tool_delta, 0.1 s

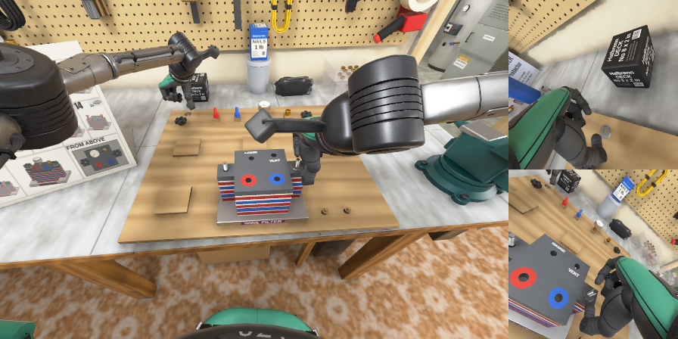R 88 280 257, 1 100 4, -6 -4 100, 21, tips 17 22 107, 17 72 108, 6 43 74, -10 40 66, -22 39 59. L -240 351 604, -3 100 2, 75 4 -66, 21, tips 17 -22 106, 17 -72 107, 6 -44 74, -10 -40 66, -21 -39 60. Base. Head 3 44. Camera 394, 0 75 66, 100 0 0

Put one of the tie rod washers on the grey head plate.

R500500500500500500499t500500500i500501500m500500500r500500500l500501500 L501501515500500500499t500500500i500500500m500500500r500500500l500500500 B500500500 E500499
